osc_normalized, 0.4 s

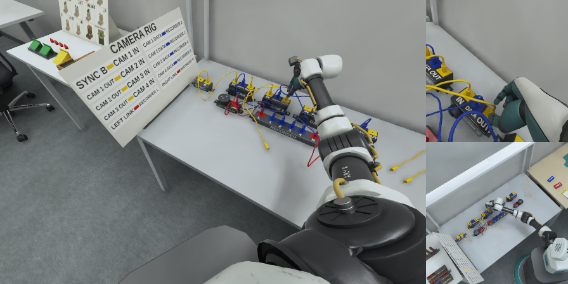R 512 -674 886, 14 15 -98, 73 -69 0, 10, tips 15 29 124, 16 65 125, 7 44 74, -10 40 66, -21 39 59. Base. Head -29 50. Camera 89 -43 1402, 52 -31 -80, -48 -88 3

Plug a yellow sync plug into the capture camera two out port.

[-0.013, 0.003, -0.014, 0.000, 0.000, 0.000, 1.00, 0.002, 0.050, 0.000, 0.001, -0.042, 0.001, 0.000, 0.000, 0.000, 0.000, 0.000, 0.000, 0.000, 0.000, 0.000, 0.000, 0.000, 0.000, 0.000, 0.000]
